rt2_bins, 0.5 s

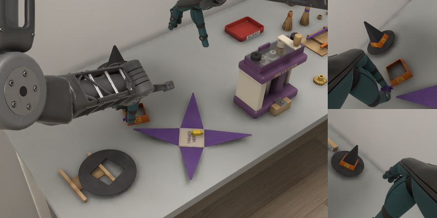R 221 -137 171, 1 0 -100, 94 34 1, 96, tips 15 -12 123, 21 106 124, 4 106 125, -13 107 122. L 105 87 62, -1 0 -100, -100 7 1, 3, tips 16 -34 124, 17 -57 126, 7 -45 63, -10 -42 56. Base. Camera -629 335 826, 65 -31 -69, -43 -90 0

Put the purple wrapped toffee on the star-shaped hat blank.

0 128 128 128 128 128 128 0 128 128 128 128 128 128 128 128 128 128 128 128 79 52 118 127 127 90 255 128 128 128 128 128 128 128 128 128 128 128 128 128 128 128
